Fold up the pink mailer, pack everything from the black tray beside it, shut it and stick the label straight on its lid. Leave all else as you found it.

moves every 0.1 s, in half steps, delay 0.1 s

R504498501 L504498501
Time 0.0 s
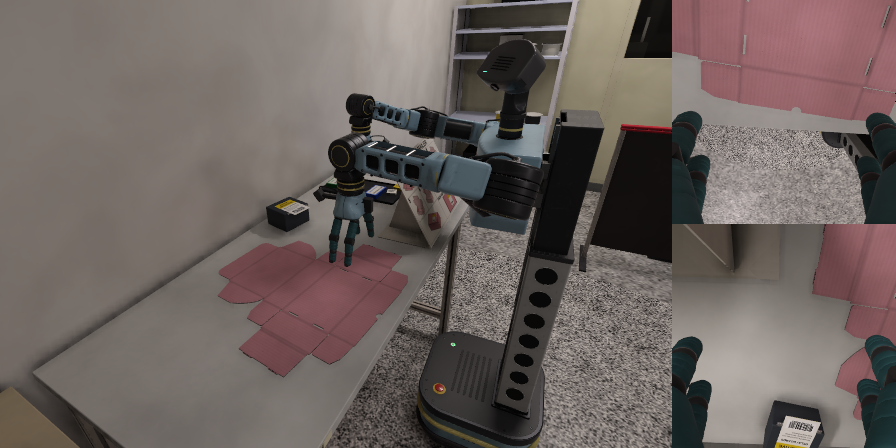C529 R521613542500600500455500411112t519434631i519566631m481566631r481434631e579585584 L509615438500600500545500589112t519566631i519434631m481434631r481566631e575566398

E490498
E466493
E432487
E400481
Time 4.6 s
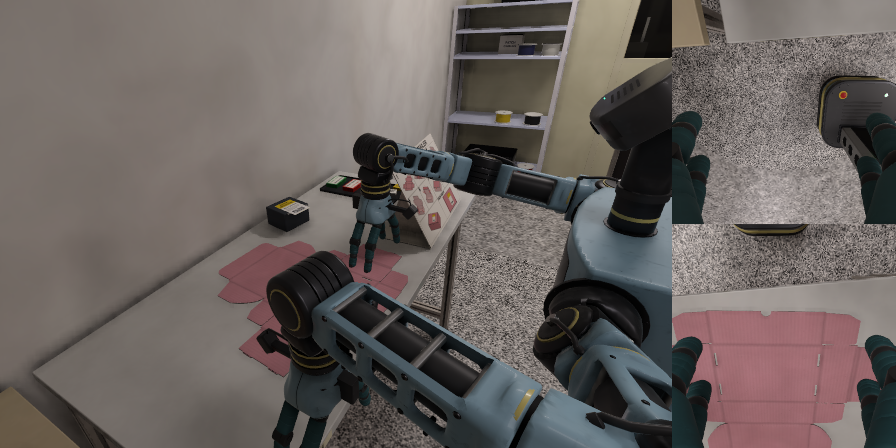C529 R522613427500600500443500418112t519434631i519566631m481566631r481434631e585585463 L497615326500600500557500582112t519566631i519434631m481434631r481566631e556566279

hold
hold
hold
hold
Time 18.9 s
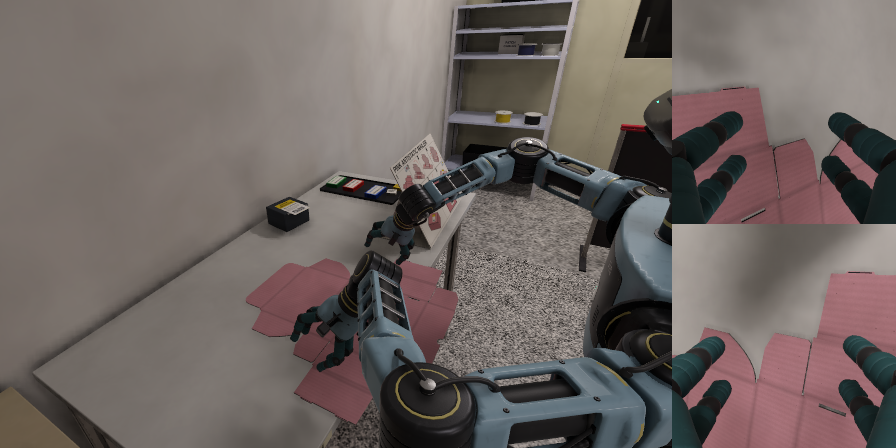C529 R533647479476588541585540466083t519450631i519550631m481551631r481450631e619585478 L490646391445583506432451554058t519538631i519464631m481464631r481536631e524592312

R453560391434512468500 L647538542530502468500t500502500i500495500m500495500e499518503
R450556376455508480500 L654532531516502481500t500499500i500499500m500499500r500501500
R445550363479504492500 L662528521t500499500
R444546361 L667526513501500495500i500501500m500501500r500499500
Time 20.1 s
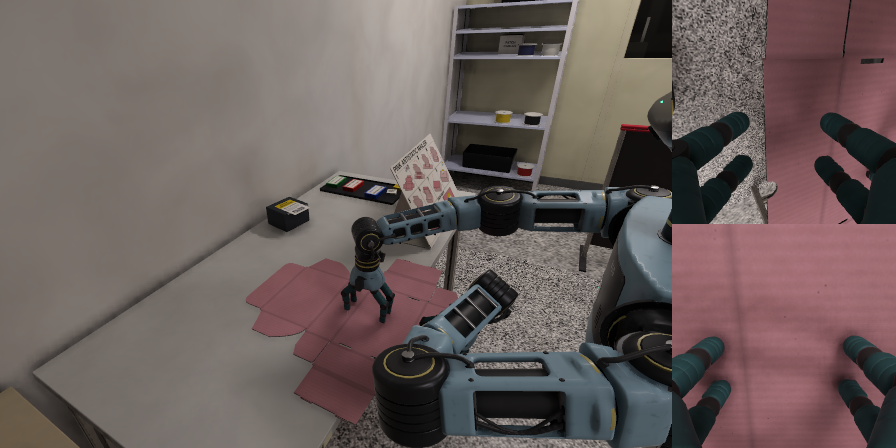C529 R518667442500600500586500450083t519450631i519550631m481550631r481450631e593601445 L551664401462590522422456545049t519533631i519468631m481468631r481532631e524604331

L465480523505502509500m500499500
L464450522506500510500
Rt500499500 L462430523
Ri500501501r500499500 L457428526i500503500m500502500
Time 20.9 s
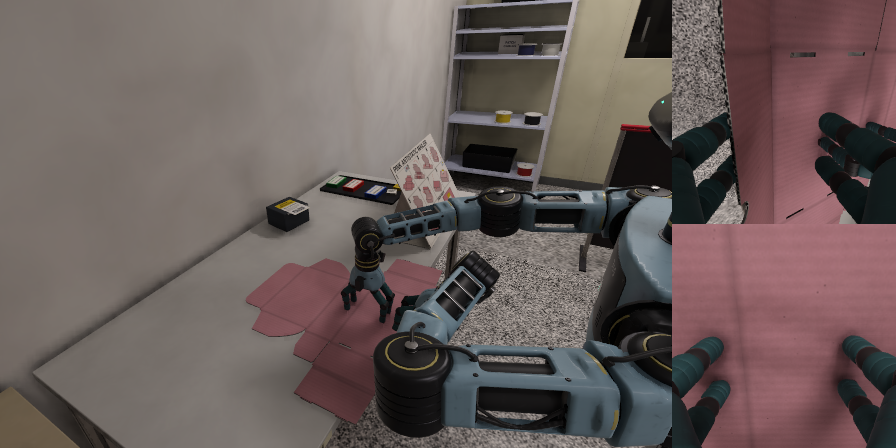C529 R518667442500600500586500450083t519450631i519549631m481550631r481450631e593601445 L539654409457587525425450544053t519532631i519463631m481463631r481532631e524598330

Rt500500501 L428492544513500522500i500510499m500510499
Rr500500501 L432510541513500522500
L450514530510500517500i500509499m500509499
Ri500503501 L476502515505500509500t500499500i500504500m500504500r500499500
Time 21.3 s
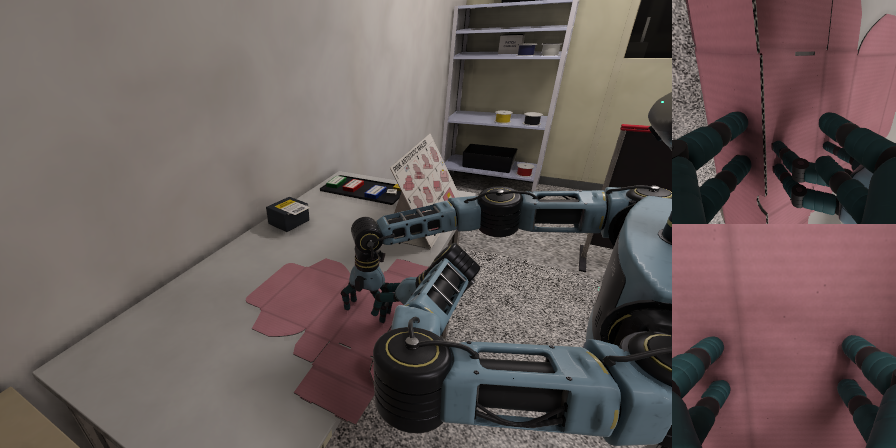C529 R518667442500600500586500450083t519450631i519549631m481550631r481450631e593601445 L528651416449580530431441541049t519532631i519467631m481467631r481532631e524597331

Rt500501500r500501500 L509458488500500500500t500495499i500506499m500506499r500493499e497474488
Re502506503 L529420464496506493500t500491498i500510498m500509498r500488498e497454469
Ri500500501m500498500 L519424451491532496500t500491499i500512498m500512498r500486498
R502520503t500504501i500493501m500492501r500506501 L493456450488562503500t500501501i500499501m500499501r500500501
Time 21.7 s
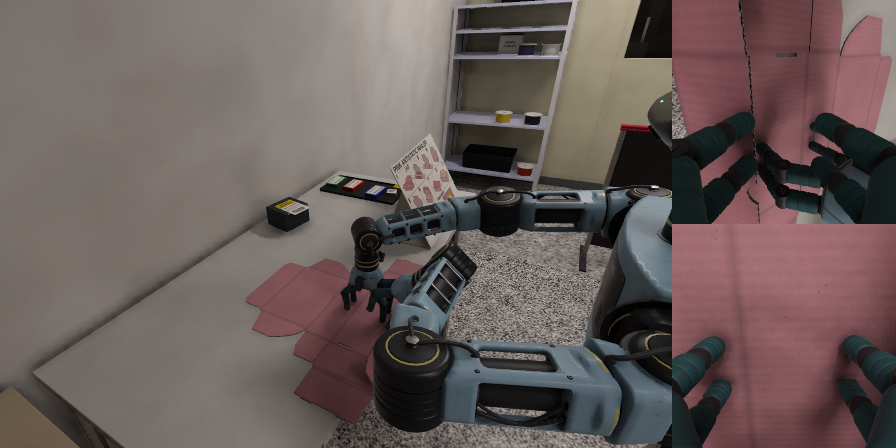C529 R518667442500600500586500450083t519450631i519550631m481551631r481450631e593601445 L526648416447578532432438540041t519529630i519472630m481472630r481529630e524594329

R504508502t500504500i500492500m500491500r500507500 L466486455486584508500i500493502m500494502r500506502
R509496504t500504500i500494500m500494500r500506500 L448498461488594512500t500504501i500493502r500507502
R539494502t500503500i500495500m500495500r500505500 L444500469490590511500
R575492501i500498500m500499500r500502500 L442498474493584511500i500499500
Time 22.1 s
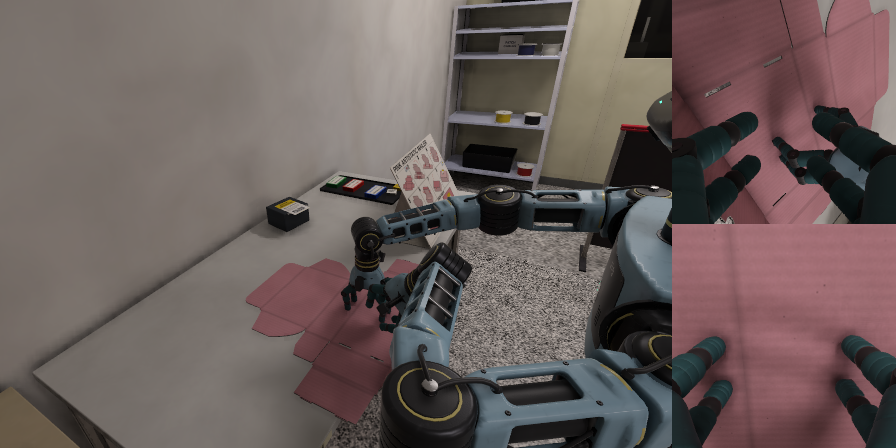C529 R518667442500600500586500450082t519451631i519549631m481548631r481451631e594600446 L524641408458580543451441564037t519528631i519474631m481474631r481526631e525592310

R593500500t500497500i500505500m500505500r500495500 L443496479493582511500t500499500i500501500m500501500r500500499
R575514501r500495500 L433498482491586512500m500501500r500499500
R542524500i500504500 L422500484491592512500t500498500i500504499m500504499r500496499
R517524501 L409502485489596513500t500495499i500509498m500509498r500491498
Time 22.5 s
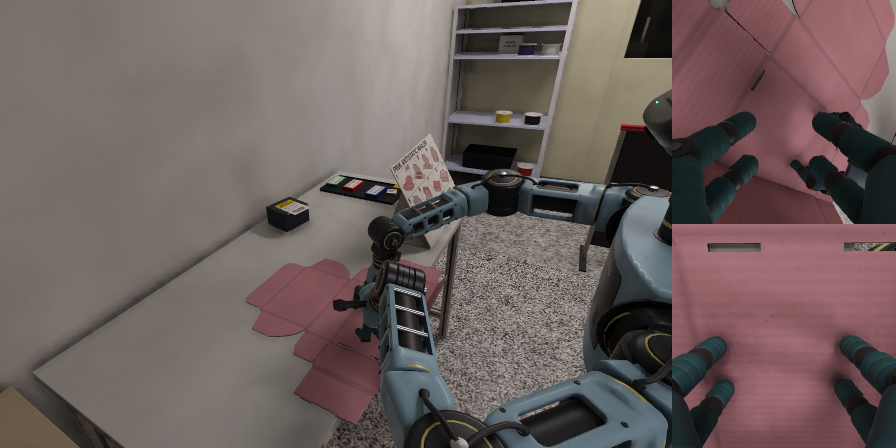C529 R529666442499600501586502450080t519451631i519548631m481548631r481452631e603597463 L513641404481582555498444583038t519527631i519473631m481473631r481527631e528592298

Ri500505500 L402506489496590512500t500498500i500503500m500503500r500497500
Ri500507500 L399514496506576506500t500495499i500508499m500508499r500493499
R507522503i500508500 L394534503520558498500t500500501i500500501m500500501r500500501
Ri500509500 L384562509532536488500t500496499i500506499m500506499r500494499
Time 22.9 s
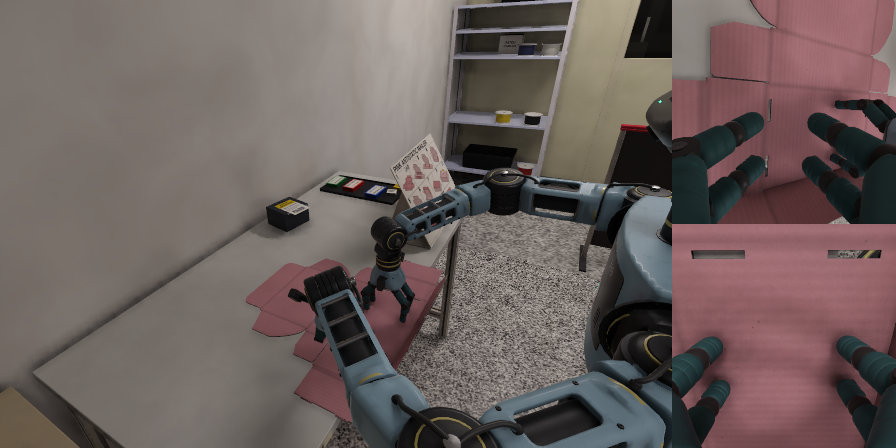C529 R531667442500600500586500450080t519449631i519545631m481549631r481449631e603597463 L498642402506583555543448574029t519524631i519479630m481478630r481522630e527595302

Ri500510500 L386578513537520484500t500501501i500497501m500497501r500503501
Rt500502500i500511500 L419564509528508488500
Ri500512500m500501500r500501500
Ri500513500m500501500
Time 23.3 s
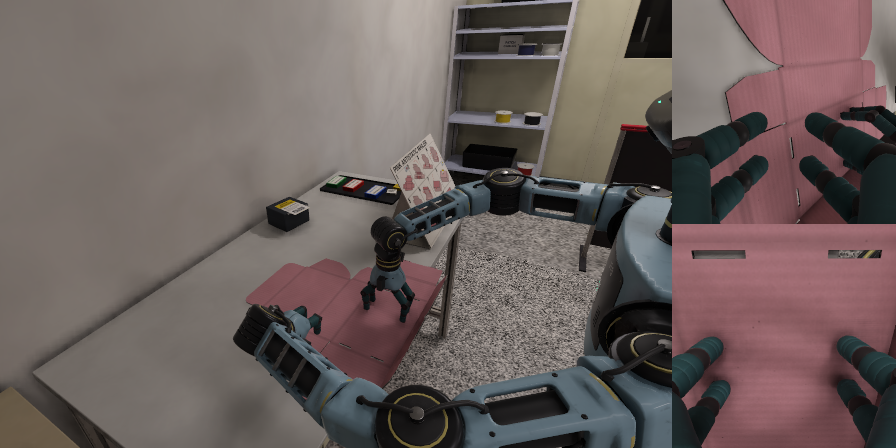C529 R531667442500600500586500450080t519449631i519546631m481550631r481450631e603597463 L480652403523570567549432555027t519523631i519479631m481479631r481521631e524605316

Rr500500501
Ri500514499 L501500502i500499500
Rt500501501i500515499
Ri500516499
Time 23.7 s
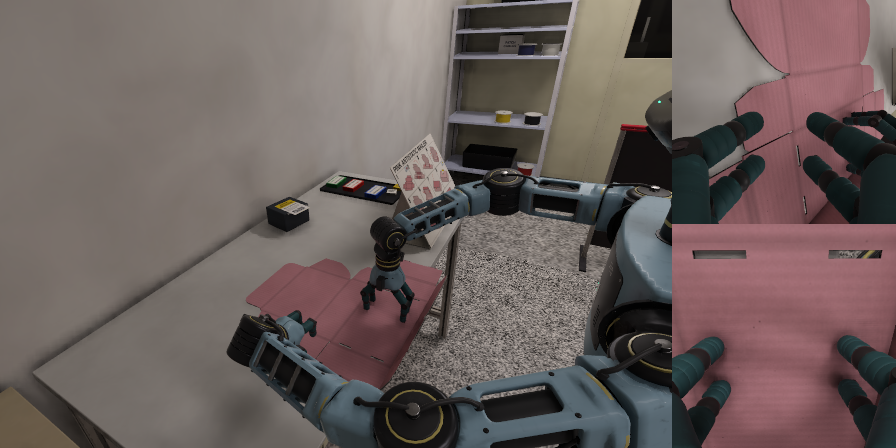C529 R531667442500600500587500450079t519450631i519546631m481550631r481450631e603597463 L478654403523569569549431553030t519523631i519477631m481477631r481523631e525606318

Ri500517498
Ri500517498
hold
Rt500501500m500500501 L503500505
Ri500495500
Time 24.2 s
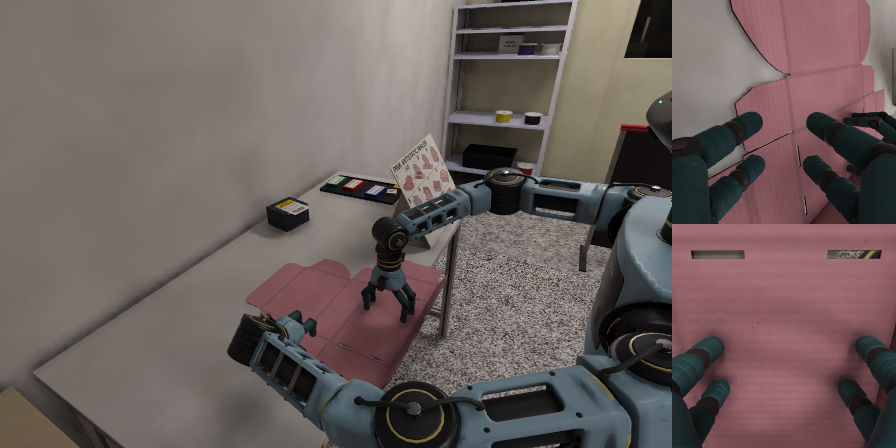C529 R531667441499600500587501450095t519449631i519560630m481550631r481449631e603597463 L478654403523569568549431553030t519523631i519477631m481477631r481523631e524606318

Ri500489501m500500501r500502500
Ri500489501
hold
Ri500495501m500500501r500502500
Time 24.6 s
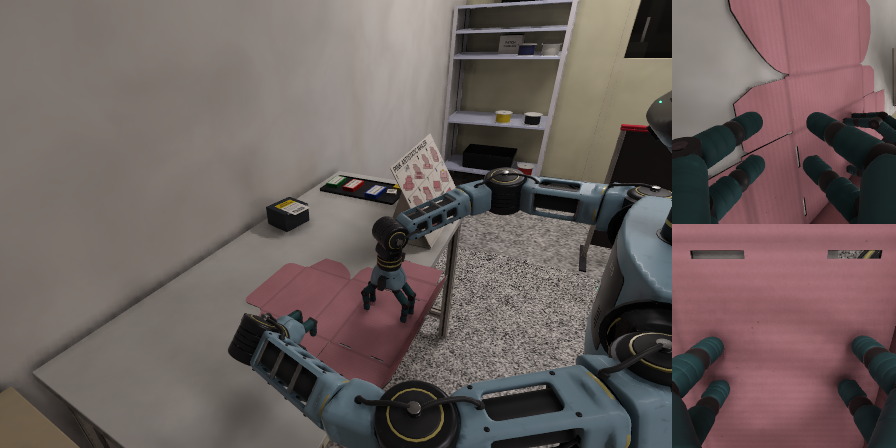C529 R531667442499600500587501450088t519449631i519554631m481550631r481449631e603597464 L479654404523569568549431553030t519523631i519477631m481477631r481523631e525606318

Rt500502501
R507520503504502502500i500495501r500503500
R507518503508502509500
R507516503512502516500t500503500i500495501m500501501r500501500
R508514502513500522500i500494501r500499500 L501500502
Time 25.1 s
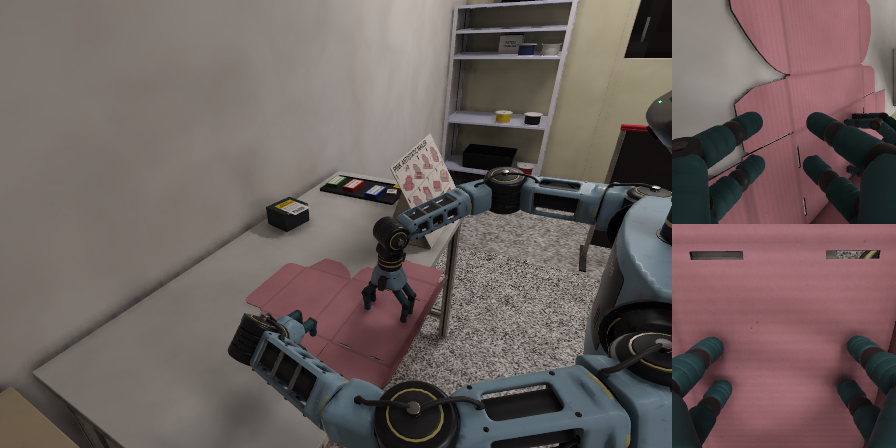C529 R531667441498600501586502449087t518449631i519553631m481550631r481451631e604597464 L478654404523569568549431553030t519523631i519477631m481477631r481523631e524606318

R508514502515500524500 L498518504499500498500
R507514503515500524500i500493501 L494546509
R504514502514500519500i500493501 L500554523498500497500
Rt501503501i500493501r500499500 L515538540
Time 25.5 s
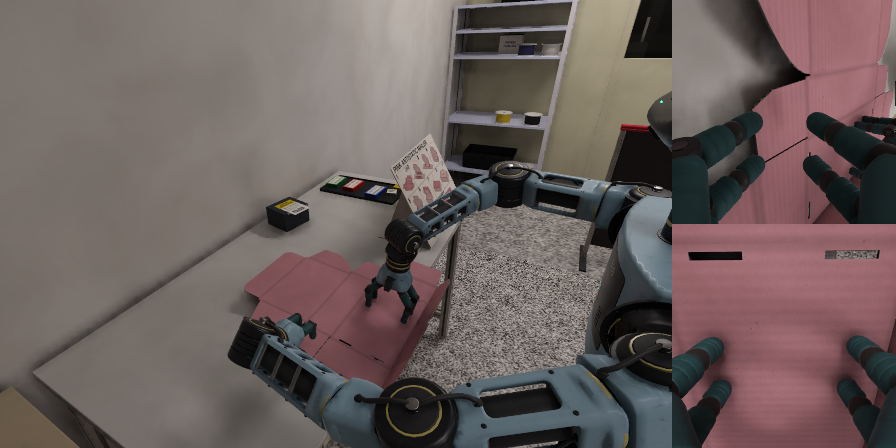C529 R532665441486599507585516450086t518450631i519552631m481549631r481450631e607595468 L478658404524569568548431554030t519523631i519477631m481477631r481523631e525607320

Ri500492501 L526502547494498501500
L532468541490498506500e496470493
Ri500491501 L533444536474494516500e491438489
L537434534457492526500e490420506
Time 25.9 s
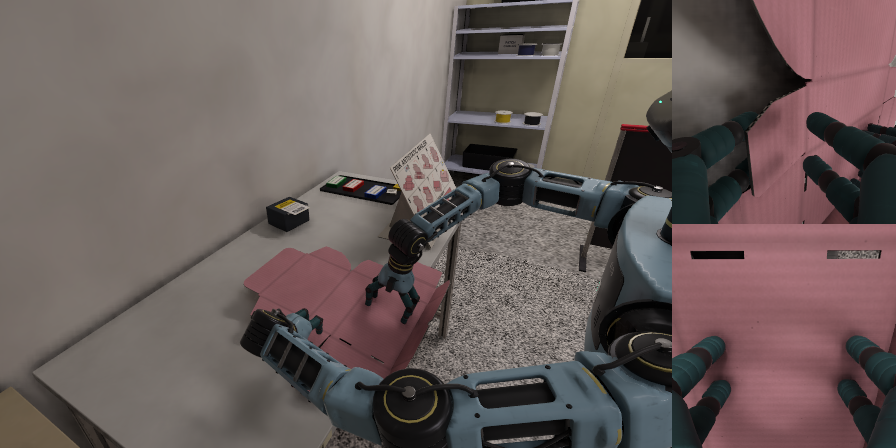C529 R532665441484598509585519451085t519451631i519552631m481550631r481450631e608594469 L482658411522572566549433557031t519523631i519476631m481477631r481523631e525608324

Rt500502500e498506501 L539440542441488534500e495408538
Ri500492501 L540452551432484541500
L541468559428482544500i500502500
R501520506t500501500m500501501 L542480566430484543500t500498500r500499500
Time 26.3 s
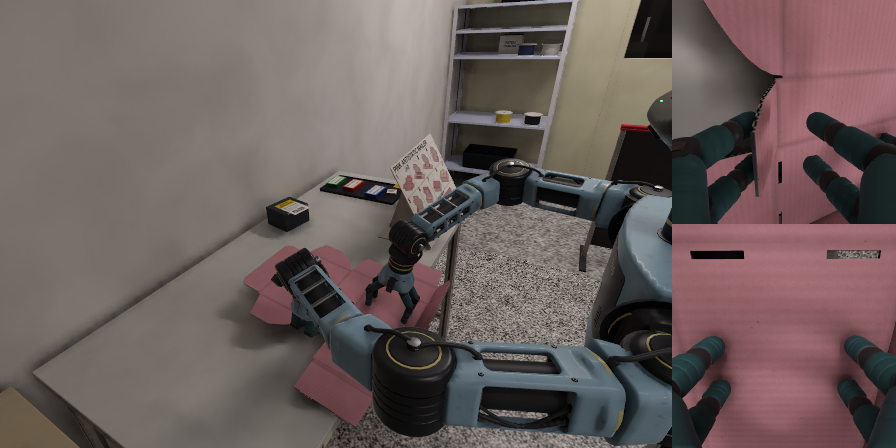C529 R532665441483598509585519451084t519450631i519550631m481550631r481450631e608594469 L488649417503592539554466577032t519524631i519476631m481476631r481523631e523594328

R501522506500502500500m500501502 L536494551441488531500t500496499i500505499m500505499r500496499
R500524507496502493500i500492502 L523506523461494512500t500493498i500510497m500510497r500491497
R500524507494500487500m500502502 L513518494476496496500t500491497i500515495m500515495r500486496
R497526507492500484500t500502501m500502501 L507526477486500485500t500492497i500514495m500515495r500487496
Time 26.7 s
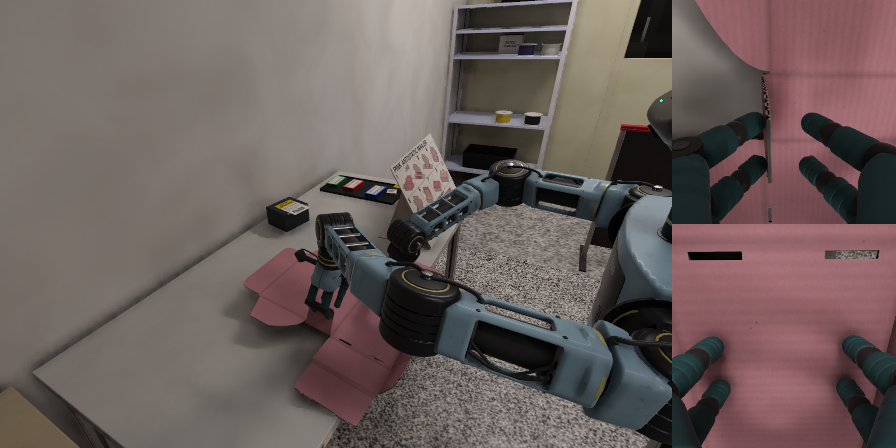C529 R532665441487599506585515450083t519450631i519549631m481549632r481450631e607594468 L493648424487599509551499586021t519518630i519481630m481481630r481518630e528586348

R497528507494500483500m500503500 L506530471489500481500
R499528505492500484500 L507528473489500481500t500505502i500493503m500493503r500507503
R500526504495500489500 L505524478491500485500t500506503i500489505r500510504
Ri500494500 Li500489505m500493504r500507504
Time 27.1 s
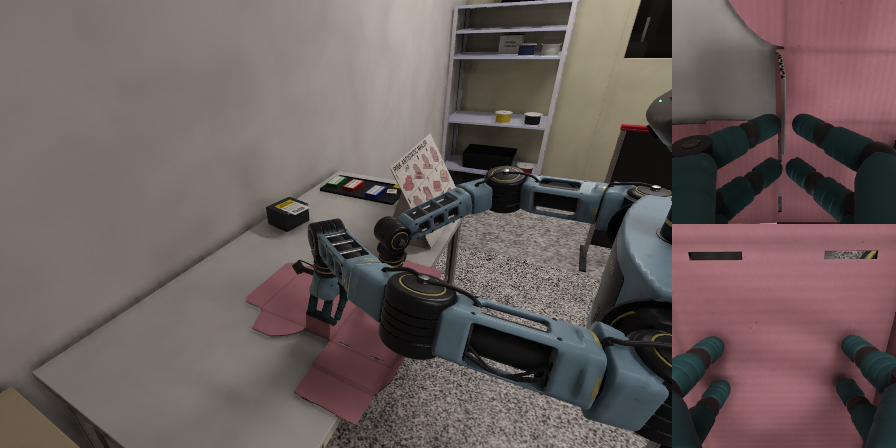C529 R531666441499600500586501449083t519450631i519549632m481549632r481450631e604597464 L494653419497600502551500586012t519515629i519487629m481488628r481512629e529589349

Ri500495500 Lt500498501i500496502m500501502r500499502
Rm500503499 Li500501500
Lt500496500m500505500r500495500
Ri500496500 Lt500495500m500505500r500494500
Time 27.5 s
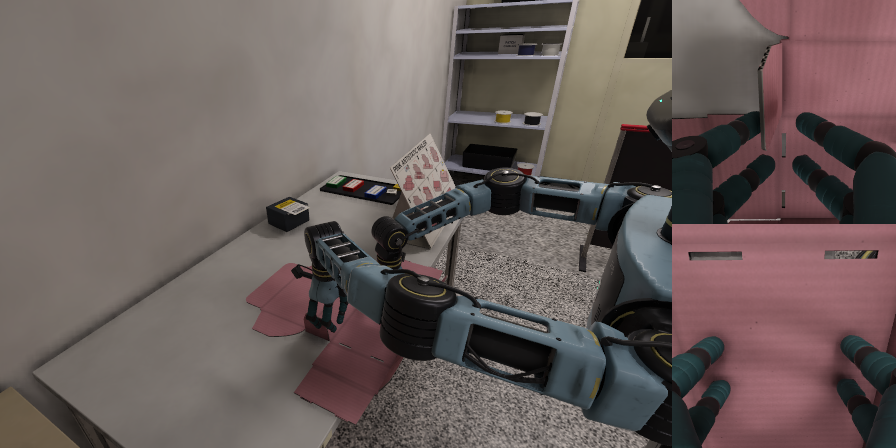C529 R531667441500600500586500449082t519450631i519548631m481550631r481450631e603597463 L494654418500600501551500586019t519515631i519480632m481486631r481514631e529590350

Ri500497501m500503500 Lm500505500r500494500
Lt500495500m500505500r500495500
Lt500495500m500505500r500494500
Ri500497501m500503500r500501500 Lt500495500m500505500
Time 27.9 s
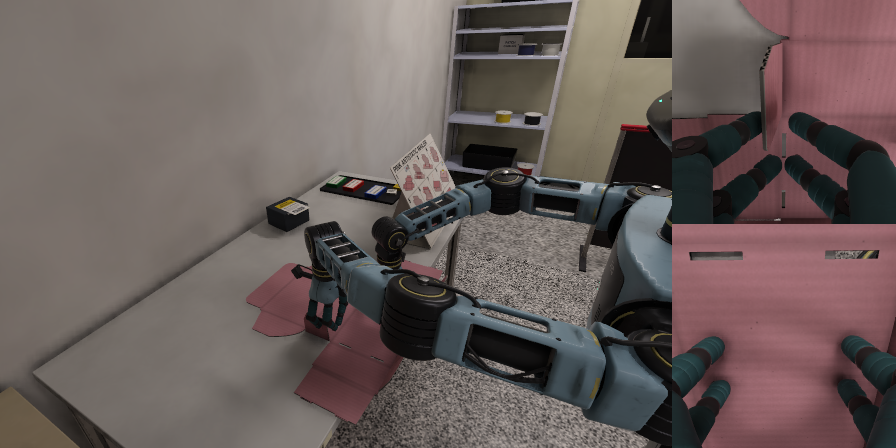C529 R531667442500600500586500449082t519450631i519549631m481550631r481450631e603597463 L494654418500600501551500586014t519511631i519481632m481491631r481508631e529590350

Lt500495500
Ri500498501 Lt500498499i500507498m500505497r500494497
Lt500493495i500518493m500515491r500484491
Lt500487491i500528486m500526483r500474483
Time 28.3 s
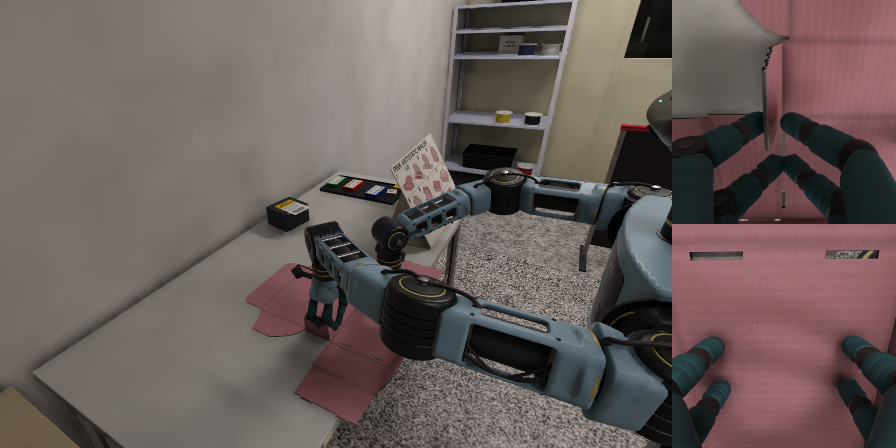C529 R531667442500600500586500449082t519450631i519549631m481550631r481450631e603597463 L494654418500600501551500586005t519505630i519483631m481493631r481506632e529590350

Lt500484490i500529483m500531479r500469478
Ri500499501 Li500526485
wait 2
L519496496501500506500
L535496488506500513500
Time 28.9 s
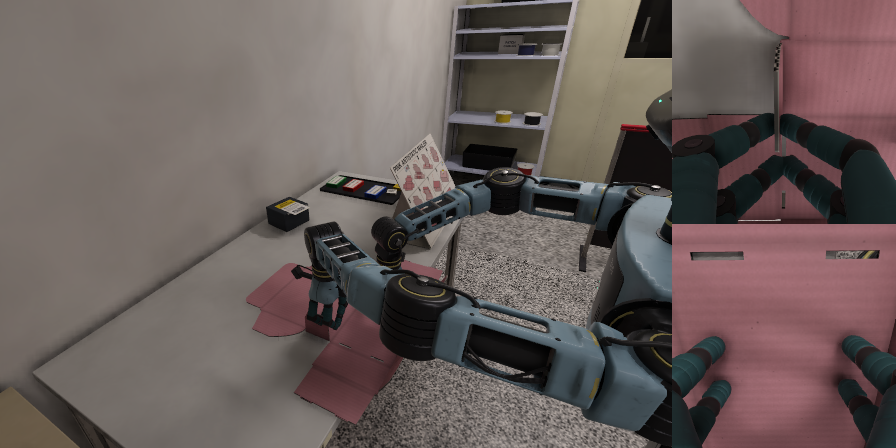C529 R531667442500600500586500449082t519450631i519549631m481550631r481450631e603597463 L494654418500600501551500586000t519502628i519489629m481495630r481504631e529590350

Rt499501500i500500501m500502500 L549500480510500517500
Rr500500501 L553506475510500517500
Rt500499500r500499501 L553514472512500516500
L552522473510500517500
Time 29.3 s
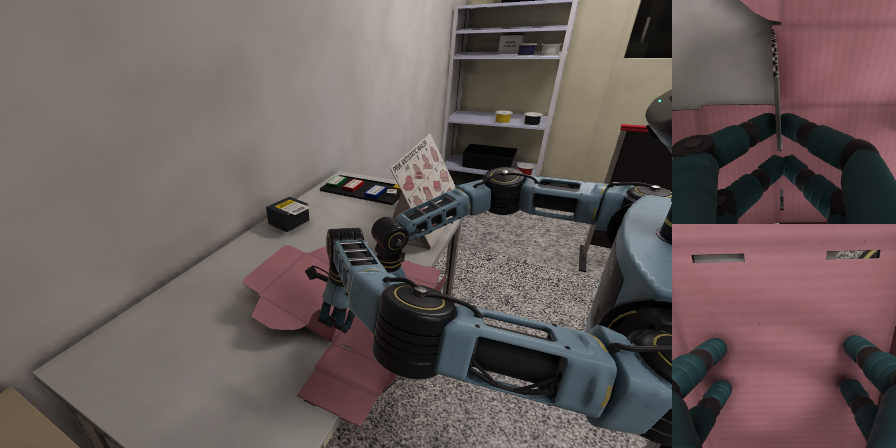C529 R531667441500600501587500450082t518452631i519550631m481552631r481451631e603597463 L501654415489599506551500586000t519502628i519489629m481495630r481504631e526586340

Rm500499500 L548532475509498515500e495490456
Rt501499500 L544540480508494514500
Rt501499500m500498500r500499500 L541542494503478505500
R503522505500502500500t501499500r500499500 L537542510501462497500
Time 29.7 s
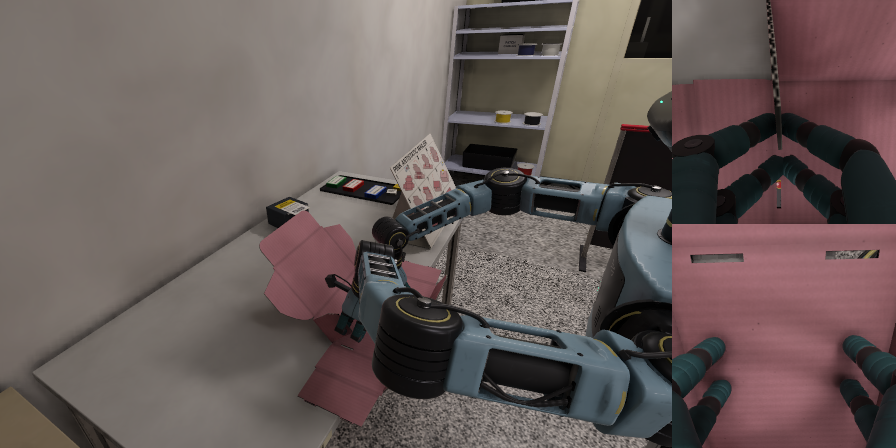C529 R531667441500600500587500450083t518450631i519550631m481552631r481450631e603597463 L508658411478597512549500587000t519502628i519489629m481495630r481504631e525584332

L530538526497448490500
L523534535495446489500
L514538531497452488500
L508544525497462488500
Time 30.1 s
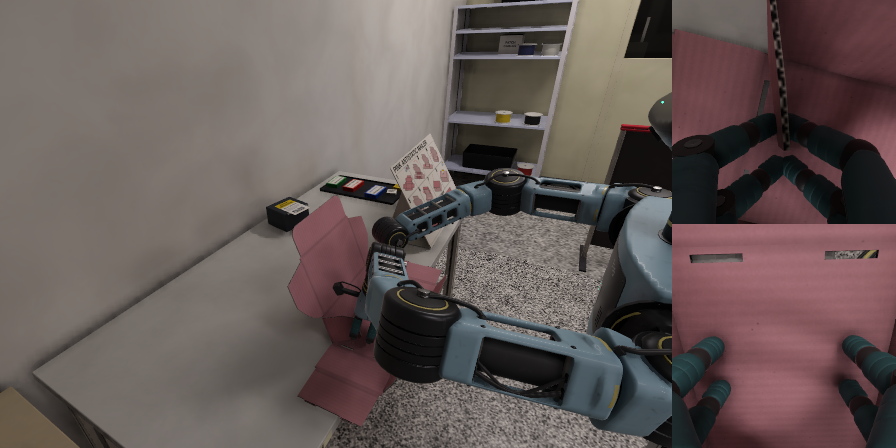C529 R531667441500600500587500450083t519450631i519549631m481551631r481450631e603598463 L513663414479597506527500596000t519503628i519490629m481495630r481504631e526586338

L504538514499476491500
R503516505
R506490506i500501500
R512456512t500498500i500504500m500501500r500498500
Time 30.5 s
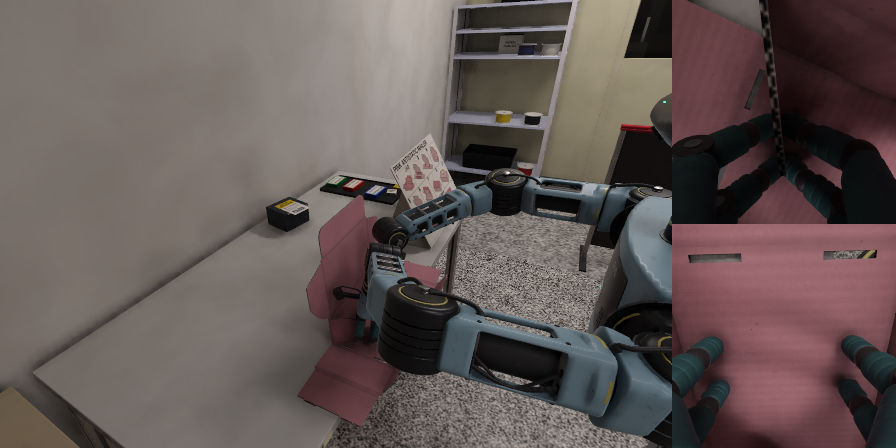C529 R532667441500600500587500450083t519449631i519548631m481551631r481449631e603598463 L514666416482598502510499600000t519503628i519490628m481495630r481504630e527588343

R530412526 L498522504
R549382543t500497500i500504500m500503500r500498500
R571388555503502505500t500499500
R587410562507500512500t500498500i500502500m500503500r500498500
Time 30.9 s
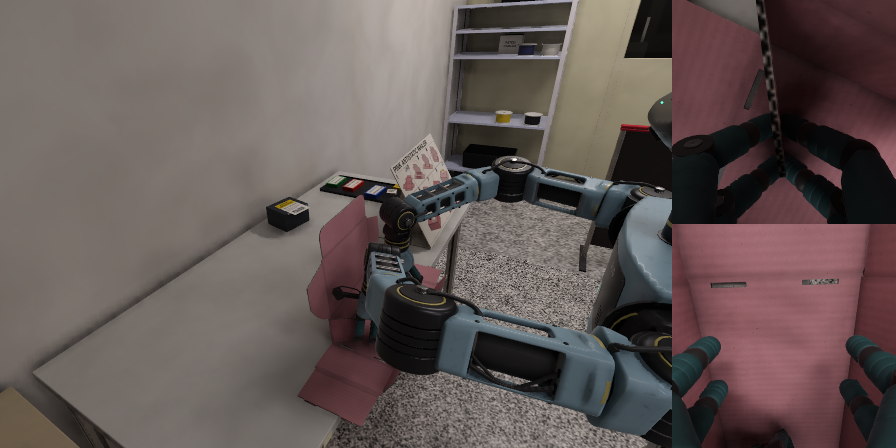C529 R536656444499600500586501450088t519447631i519552631m481552631r481448631e608592469 L514666417483599502510500599000t519503628i519490628m481494630r481504630e527588343

R606438562516500526500t500499500
R622458562524500539500t500498500i500502500m500502500r500498500
R640474560530500550500
R643484554530500550500
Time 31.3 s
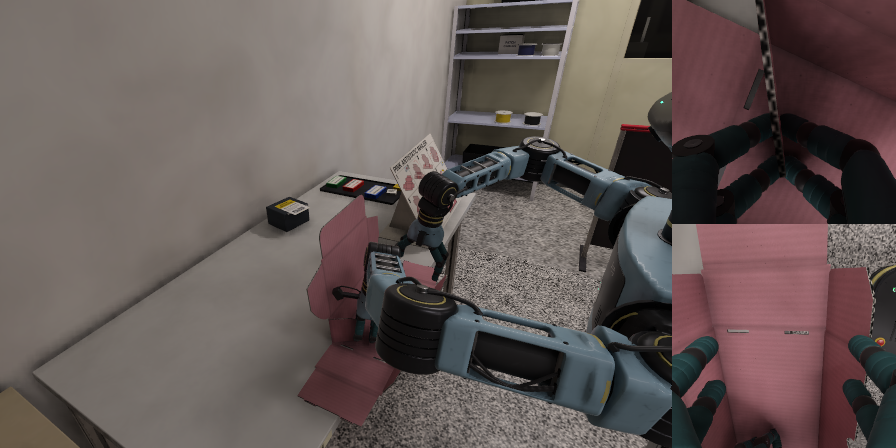C529 R554642456482598510584521450093t519445631i519554632m481554631r481446631e628585483 L514666417483599502510500599000t519503628i519490628m481494630r481504630e527588343

R608492535521500534500
R559498516510500517500
hold
hold
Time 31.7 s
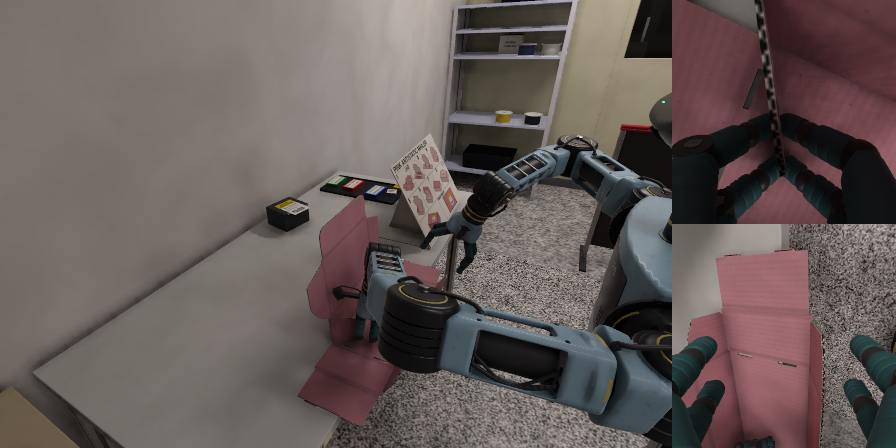C529 R571640462463590521578543454094t519445631i519555632m481555631r481445631e655586490 L514666417483598502510500600000t519503628i519490628m481494630r481504630e527588343

hold
hold
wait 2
R495502503
R495504503
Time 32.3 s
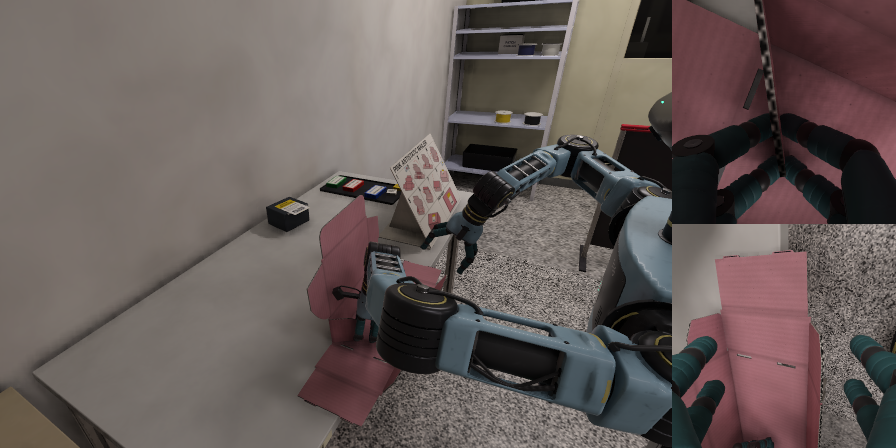C529 R571640462463591521578542454094t519445631i519555632m481555631r481445631e656586490 L514666417483599502510500599000t519503628i519490628m481494630r481504630e527588343

hold
hold
hold
R494530513501498502500 L497524502499498498500
R488558526501496502500 L497524502500498496500
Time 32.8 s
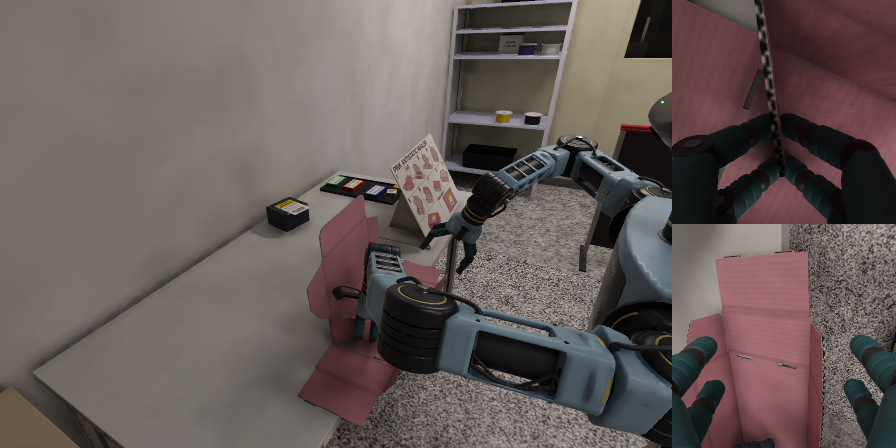C529 R570641462463591521578542454094t519445631i519555632m481555631r481445631e655586490 L514666417483599502510500599000t519503628i519490628m481494630r481504630e527588343

R476578533501494502500 L497526502499500494500
R461574533 L497528502500500493500
R447542528e458506497 L497528502500500493500
R436504525 L497530502500500493500
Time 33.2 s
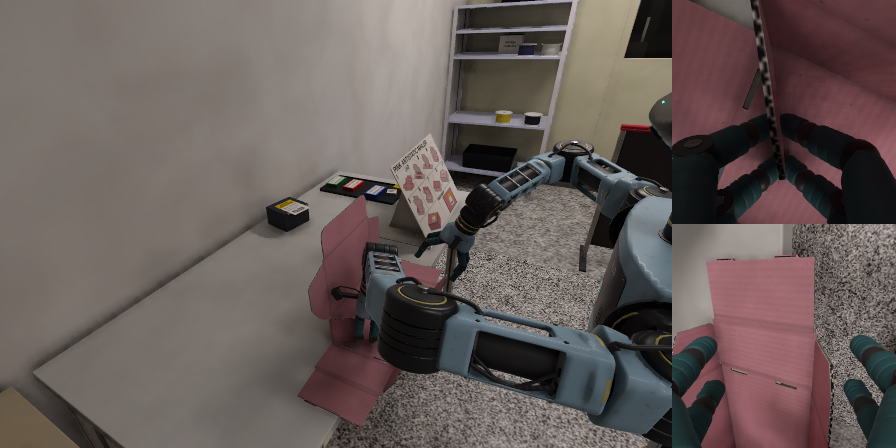C529 R568650466462590521579543456094t519445631i519555632m481555631r481445631e654591490 L514666417485599501510500600000t519502628i519490628m481494630r481504630e527589344

R429478517
R424468506
R423470488
R426474470
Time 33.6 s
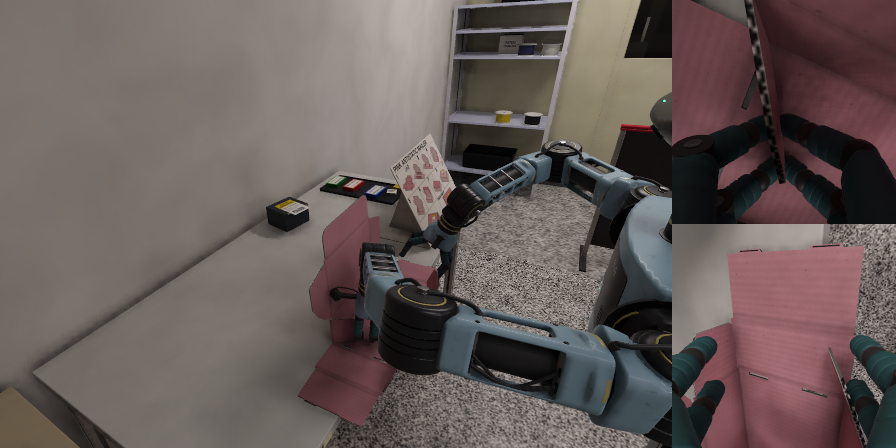C529 R556650470462590521579543457094t519445631i519555632m481557631r481445631e646589489 L514666417488599501510500599000t519502628i519490628m481494630r481504630e527589344

R433484452m500498501
R449494447496500498500
R479508480478498483500m500497501
R509520527458496465500m500497500
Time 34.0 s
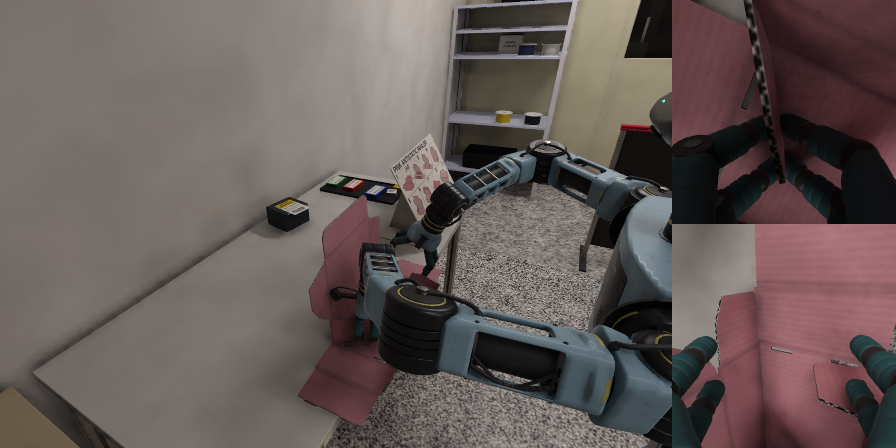C529 R546647463463590521579543457094t519445631i519555632m481556631r481445631e634588486 L514666417488599501510500599000t519502628i519490628m481494630r481504630e527589344

R533534569441494454500
R539542591436494457500
R535552608440494478500m500501500
R522558618449496501500
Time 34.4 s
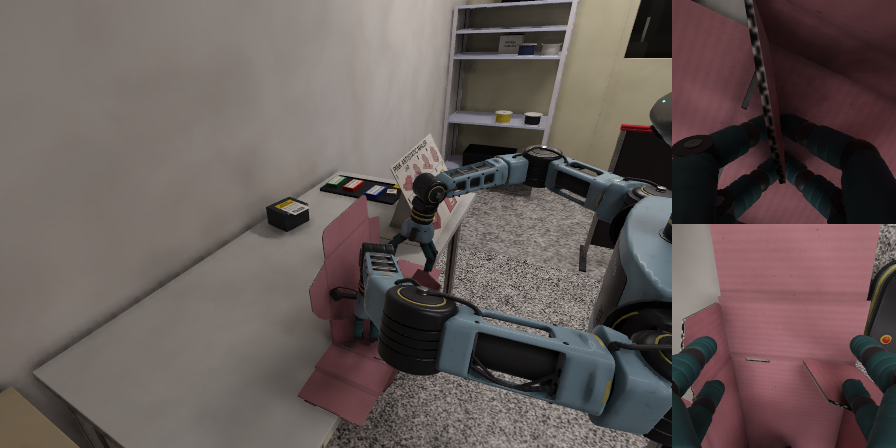C529 R548650468481598498586516452094t519445631i519555632m481554631r481445631e633592486 L514666417488599501510500599000t519502628i519490628m481494630r481504630e527589344

R489554605467498511500
R455540576
R438524521
R447512474
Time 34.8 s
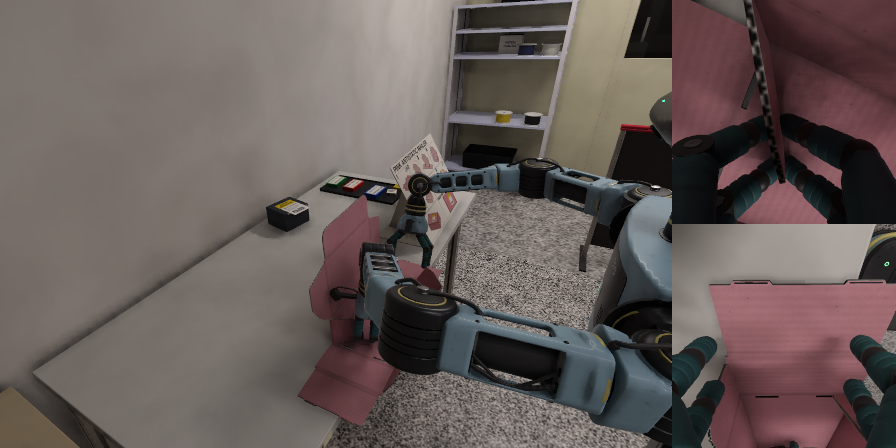C529 R550659487484594469588500452094t519445631i519555632m481555631r481445631e631599485 L514666417488599501510500600000t519502628i519490628m481494630r481504630e527589343

R486506446
R525502438
R535502439e550490524
R521502438t500498500i500503500m500503500r500497500e534488514
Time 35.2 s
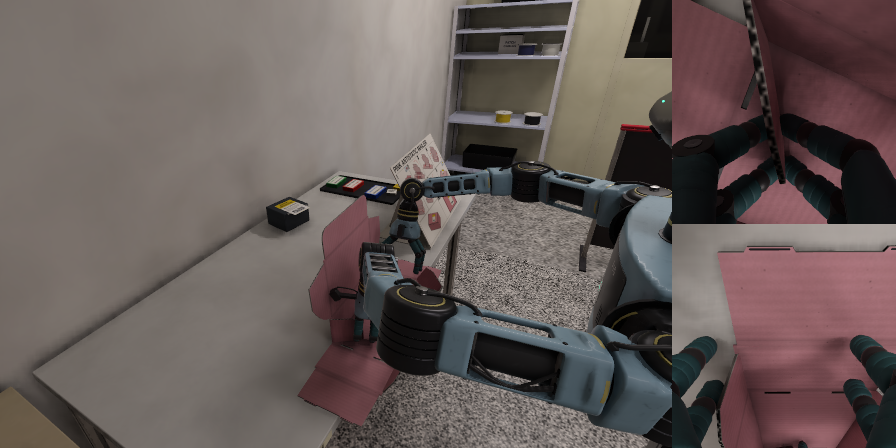C529 R546661481483594470588500452094t519445631i519555632m481555631r481445631e629600484 L514666417488599501510500599000t519502628i519490628m481494630r481504630e527589344

R491502428
R469502418t500495500i500505500m500505500r500496500
R457502409r500497500
R453502407t500495500i500505500m500505500r500495500
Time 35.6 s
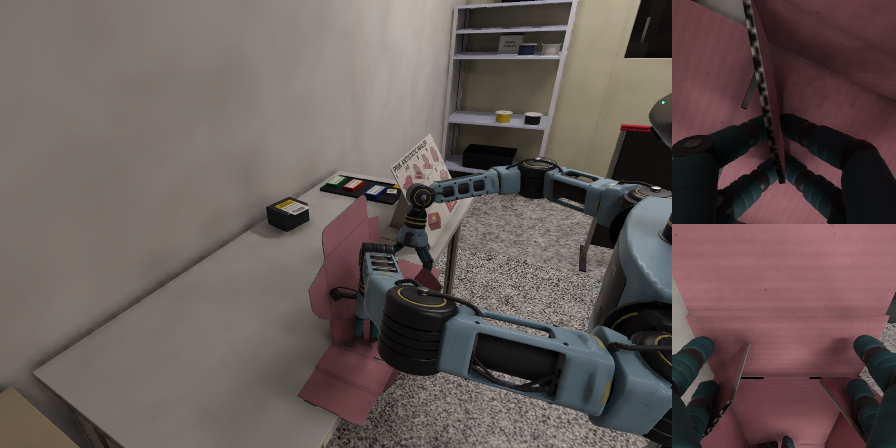C529 R548661471483594471588501452098t519443631i519558631m481557631r481441631e631599485 L514666417488599501510500599000t519502628i519490628m481494630r481504630e527590344

R452500405m500505500
R453500407r500496500
R465502435m500503500
R485502472t500502500i500499500m500499500r500499500
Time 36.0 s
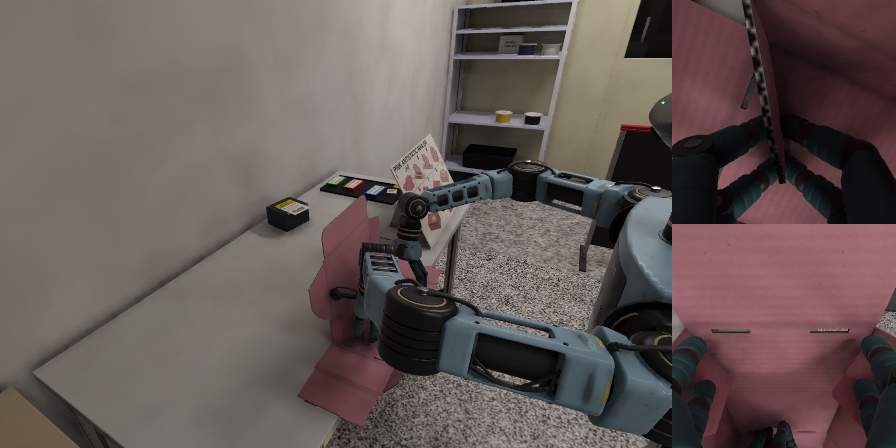C529 R540661454483594471588500452110t519437631i519563631m481563631r481437631e623599481 L514666417488599501510500599000t519502628i519490628m481494630r481504630e527590344

R517502527t500506501i500491502m500491502r500509502
R545500574t500513503i500481504m500480504r500520504
R563500604t500520503i500469503m500469503r500532503
R566500609t500524501i500464499m500464499r500537499
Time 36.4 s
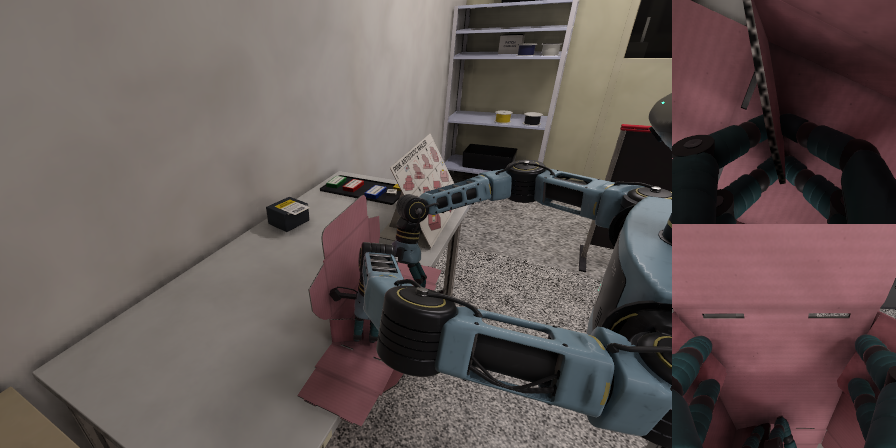C529 R539661452483594471588501452102t519441632i519559632m481559633r481441633e624599482 L514666417488599501510500599000t519502628i519490628m481494630r481504630e527590344

R548500579t500519499i500471497m500472497r500529497
Rt500485497i500522496m500522496r500478496
R506502513
hold
